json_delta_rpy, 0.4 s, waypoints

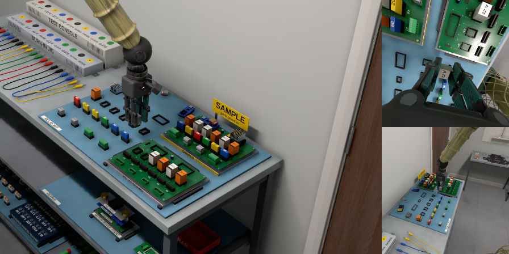R 714 -404 110, -1 0 -100, -100 5 1, 27. Base. Camera -365 -1565 1147, 63 54 -56, 68 -73 6

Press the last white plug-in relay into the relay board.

{"arm": {"position": {"x": -41.9, "y": -83.6, "z": -5.8}, "rotation": {"roll": -0.3, "pitch": 0.1, "yaw": 0.0}, "grip": 0.00}, "base": {"forward": 0.1, "left": 0.0, "turn_left": 0.0}}
